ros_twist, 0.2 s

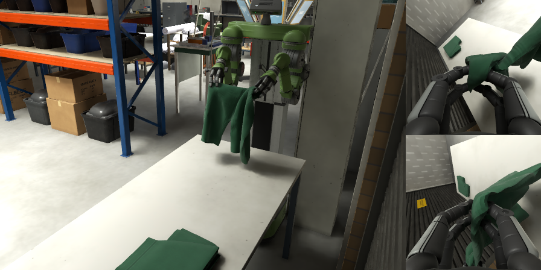R 418 -128 1204, 79 20 -58, -59 -3 -81, 0, tips 19 -4 148, 18 11 148, -18 8 148, -18 -8 148. L 419 129 1199, 78 -20 -59, -53 -72 -45, 1, tips 18 10 144, 18 -7 144, -18 -9 144, -18 6 142. Base. Camera 2004 731 1702, -79 -46 -41, -51 86 1

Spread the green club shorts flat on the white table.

right_twist: {linear: {x: 0.004, y: 0.000, z: -0.121}, angular: {x: 0.00, y: 0.00, z: 0.00}}
right_gripper: {position: 0.000}
right_thumb: {thumb_x: 0.000, thumb_y: 0.000, thumb_z: 0.000}
right_index: {index_x: 0.000, index_y: 0.000, index_z: 0.000}
right_middle: {middle_x: 0.000, middle_y: 0.000, middle_z: 0.000}
right_ring: {ring_x: 0.000, ring_y: 0.000, ring_z: 0.000}
left_twist: {linear: {x: -0.001, y: 0.001, z: -0.122}, angular: {x: 0.00, y: 0.00, z: 0.00}}
left_gripper: {position: 0.000}
left_thumb: {thumb_x: 0.000, thumb_y: 0.000, thumb_z: 0.000}
left_index: {index_x: 0.000, index_y: 0.000, index_z: 0.000}
left_middle: {middle_x: 0.000, middle_y: 0.000, middle_z: 0.000}
left_ring: {ring_x: 0.000, ring_y: 0.000, ring_z: 0.000}
cmd_vel: {linear: {x: 0.000, y: 0.000}, angular: {z: 0.00}}
